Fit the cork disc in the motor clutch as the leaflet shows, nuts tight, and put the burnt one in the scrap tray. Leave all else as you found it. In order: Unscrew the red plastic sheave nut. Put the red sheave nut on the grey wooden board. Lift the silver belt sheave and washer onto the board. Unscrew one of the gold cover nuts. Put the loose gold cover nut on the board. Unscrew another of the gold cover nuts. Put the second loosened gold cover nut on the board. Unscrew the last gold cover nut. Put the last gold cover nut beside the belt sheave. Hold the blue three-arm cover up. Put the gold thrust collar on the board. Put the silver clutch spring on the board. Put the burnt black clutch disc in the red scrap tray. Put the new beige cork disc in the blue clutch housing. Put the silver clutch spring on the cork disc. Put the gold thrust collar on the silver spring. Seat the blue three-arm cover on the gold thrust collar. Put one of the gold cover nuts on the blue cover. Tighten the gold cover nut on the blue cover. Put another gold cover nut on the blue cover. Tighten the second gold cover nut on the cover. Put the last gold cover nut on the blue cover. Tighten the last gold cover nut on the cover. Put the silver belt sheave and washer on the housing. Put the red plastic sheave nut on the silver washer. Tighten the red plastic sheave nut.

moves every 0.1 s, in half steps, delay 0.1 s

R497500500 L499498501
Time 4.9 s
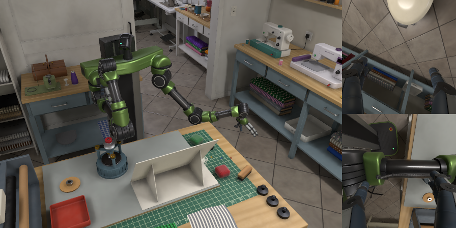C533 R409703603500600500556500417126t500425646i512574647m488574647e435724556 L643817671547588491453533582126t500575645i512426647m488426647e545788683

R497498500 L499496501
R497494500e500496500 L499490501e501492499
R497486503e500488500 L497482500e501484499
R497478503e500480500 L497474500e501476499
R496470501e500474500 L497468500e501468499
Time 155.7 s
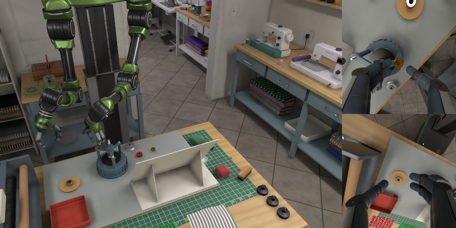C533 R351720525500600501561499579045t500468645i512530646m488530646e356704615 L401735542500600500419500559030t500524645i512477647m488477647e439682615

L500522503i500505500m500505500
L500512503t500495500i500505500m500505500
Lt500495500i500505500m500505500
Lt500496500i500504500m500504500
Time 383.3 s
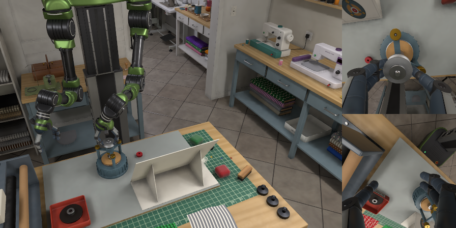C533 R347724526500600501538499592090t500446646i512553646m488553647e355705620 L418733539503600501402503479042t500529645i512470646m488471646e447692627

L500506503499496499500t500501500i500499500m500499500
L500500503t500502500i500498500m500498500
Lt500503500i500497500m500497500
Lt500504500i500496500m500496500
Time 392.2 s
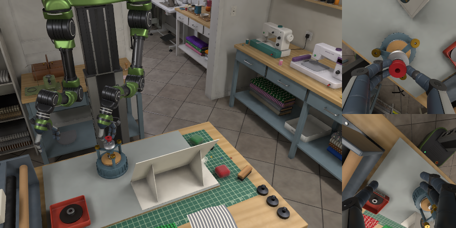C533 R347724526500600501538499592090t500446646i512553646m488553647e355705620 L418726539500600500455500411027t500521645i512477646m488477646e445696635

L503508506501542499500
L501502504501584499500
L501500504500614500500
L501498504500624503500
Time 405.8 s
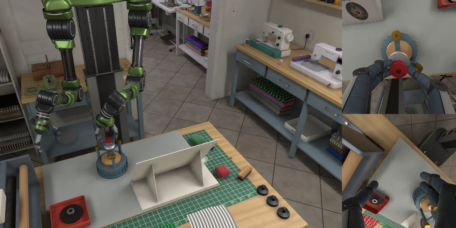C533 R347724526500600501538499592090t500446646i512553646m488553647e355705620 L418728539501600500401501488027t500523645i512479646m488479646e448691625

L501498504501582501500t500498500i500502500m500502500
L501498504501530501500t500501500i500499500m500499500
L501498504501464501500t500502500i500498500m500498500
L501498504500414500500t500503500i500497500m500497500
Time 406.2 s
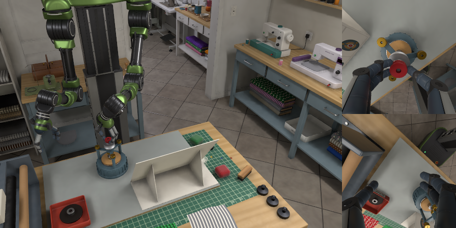C533 R347724526500600501538499592090t500446646i512553646m488553647e355705620 L418728539500600500409501542029t500524645i512478647m488478647e447685617

L503498503500386500500t500504500i500496500m500496500
L501498501499376501500
L500498500499372501500t500501500i500497500m500497500
L499498501497372500500t500496500i500504500m500505500
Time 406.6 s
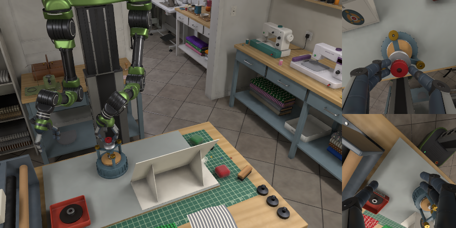C533 R347724526500600501538499592090t500446646i512553646m488553647e355705620 L419728540501600501402501482037t500528645i512475647m488474647e448691626

L499498501497372500500m500505500
L501498501497380500500t500496500i500505500m500505500
L501498501497418500500t500500501i500501500m500501500
L501498501497466500500t500496499i500503499m500503499
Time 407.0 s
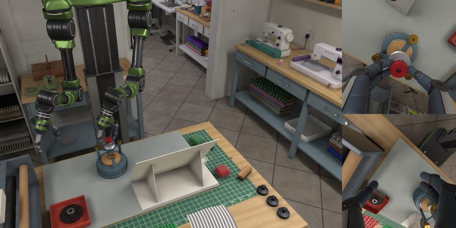C533 R347724526500600501538499592090t500446646i512553646m488553647e355705620 L419728539500600501443501418031t500525645i512478647m488477647e446696635

L500498503499532499500t500491497i500506498m500507498
L500500503500584500500t500488496i500509497m500509497
L500498503500616500500
L501498504499628501500t500488496i500509497m500509497
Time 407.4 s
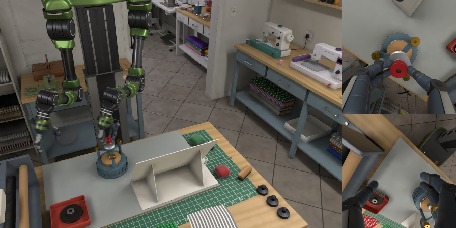C533 R347724526500600501538499592090t500446646i512553646m488553647e355705620 L419728539501600501439501421028t500523645i512479646m488479646e446695634

L501496504500630503500
L501496504500630503500i500509498
L501496504501630501500m500509498
L500496506501622501500t500491497i500507498m500507498
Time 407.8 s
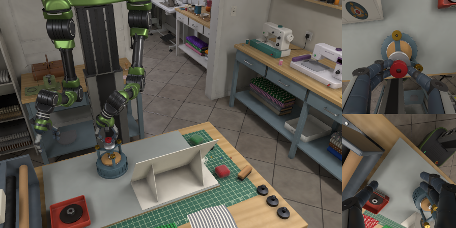C533 R347724526500600501538499592090t500446646i512553646m488553647e355705620 L418728539501600500401501488027t500523645i512479646m488479646e448691626

L500496506501584501500t500497499i500502499m500502499
L501496504501532501500t500501500i500499500m500499500
L501498504501466501500t500502500i500498500m500498500
L501498504500416500500t500503500i500497500m500497500
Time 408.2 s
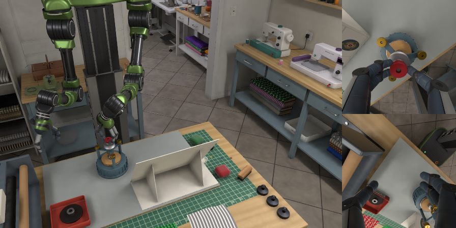C533 R347724526500600501538499592090t500446646i512553646m488553647e355705620 L418728539500600500409500541029t500524645i512478646m488478646e447685618

L501498504500386500500t500503500i500497500m500497500
L501498501500374500500t500503500i500497500
L500498500499372501500i500497500m500497500
L500498500499372501500t500497500i500504500m500504500
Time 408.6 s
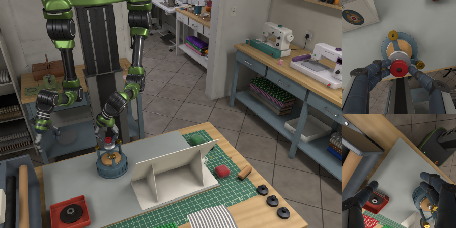C533 R347724526500600501538499592090t500446646i512553646m488553647e355705620 L419728540501600501402501482036t500528645i512475646m488475646e448691626

L501498501497374500500t500497500
L501498501497380500500t500496500
L500498503497418500500t500500501i500503500m500504500
L500498503497466500500t500497499i500502499m500503499
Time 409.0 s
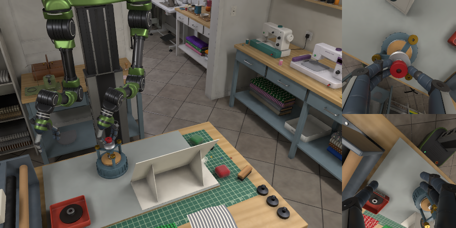C533 R347724526500600501538499592090t500446646i512553646m488553647e355705620 L419728539500600501443501418031t500526645i512478646m488477646e446696635

L500500503499532499500t500492498i500506498m500506498
L500500503499584499500t500488496i500509497m500509497
L500498503500616500500
L500498503500626500500t500489497i500509498m500509498
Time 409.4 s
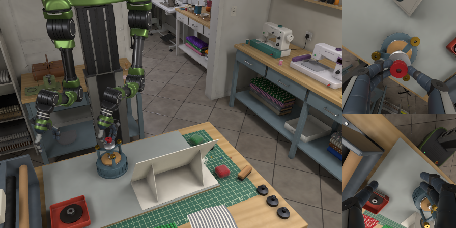C533 R347724526500600501538499592090t500446646i512553646m488553647e355705620 L419728539501600500439501421028t500524644i512479646m488479646e446696635

L501498504500628503500
L501498504500630503500
L501498504501630501500
L500498506501622501500t500492498i500507498m500506498
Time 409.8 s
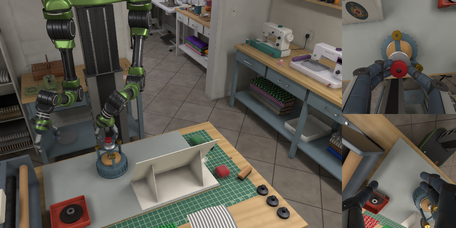C533 R347724526500600501538499592090t500446646i512553646m488553647e355705620 L418728539501600500401501488027t500524644i512480646m488479646e448691626

L500498506501582501500t500497499i500502499m500502499
L500498506501532501500t500501500i500499500m500499500
L501498504500466500500t500502500i500498500m500498500
L501498501500414500500t500504500i500497500m500497500
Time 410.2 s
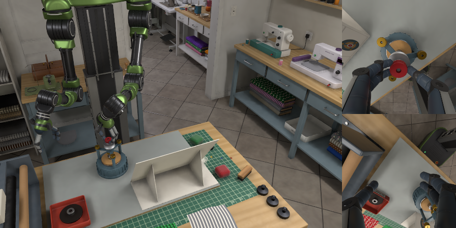C533 R347724526500600501538499592090t500446646i512553646m488553647e355705620 L418728539500600500409500542029t500524644i512478646m488478646e447685618

L501498501500384500500t500504500i500497500m500497500
L501498501499374501500
L501498501499372501500t500501500i500496500m500497500
L501498501497372500500t500497501i500504500m500504500
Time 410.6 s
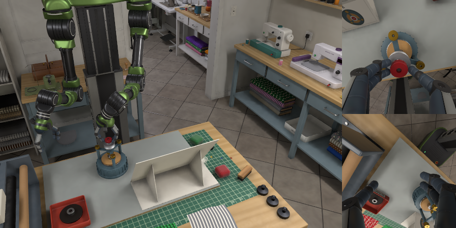C533 R347724526500600501538499592090t500446646i512553646m488553647e355705620 L419728539501600501402501482037t500529645i512475646m488475646e448691626

L500498500497374500500
L500498500497380500500t500496500
L499498501496418501500t500495500i500504500m500504500
L499496501497458500500t500498500i500501500m500502500
